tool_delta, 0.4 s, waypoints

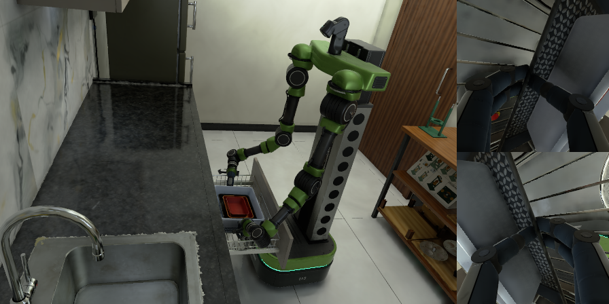R 141 1235 1659, -4 80 -60, 9 60 79, 0, tips 0 -4 143, 12 9 145, -12 14 145. L 195 1236 1324, -23 80 55, -34 -60 72, 0, tips 0 2 142, 12 -10 145, -12 -16 145. Base. Camera 1709, 6 50 86, 99 -11 0

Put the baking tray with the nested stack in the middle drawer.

R500515519499500500500t500511495i500481490m500477489 L499486520500500500500t500490495i500518491m500523489 B500500500
